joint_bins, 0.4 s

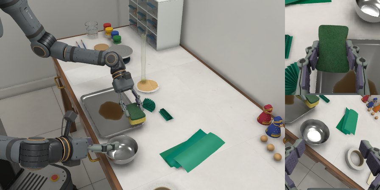R joints 23 13 78 66 -77 88, 622 -128 186, 38 77 -51, 91 -21 36, 106. L joints 10 11 80 51 -57 123, 606 175 65, 57 -52 -64, -68 -74 -1, 52. Torso joints 759. Camera 919 -650 825, -25 75 -61, 95 32 0

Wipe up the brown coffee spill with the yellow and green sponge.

129 128 127 128 128 128 255 120 129 116 141 139 108 105 128
